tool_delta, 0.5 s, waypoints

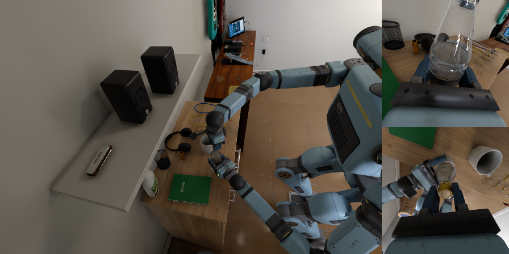R 34 709 544, 0 100 0, -34 0 94, 31. L 31 835 549, -55 0 84, 84 0 55, 57. Camera 931, -9 72 69, 99 12 0

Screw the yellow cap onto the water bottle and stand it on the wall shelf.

R500500500500500500469 L500500500500500500494
